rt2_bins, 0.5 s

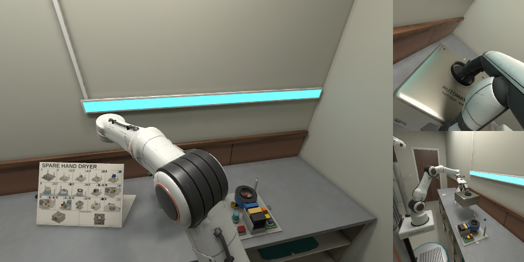R 622 130 291, 1 -16 -99, 10 -98 16, 115, tips 22 -3 177, 33 132 179, 9 132 178, -14 61 80, -31 59 72. Base. Camera 31 136 776, 86 -21 -47, -24 -97 0

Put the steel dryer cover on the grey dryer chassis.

0 112 94 192 150 163 157 69 128 128 128 128 128 128 128 128 128 128 128 128 128 128 128 128 128 128
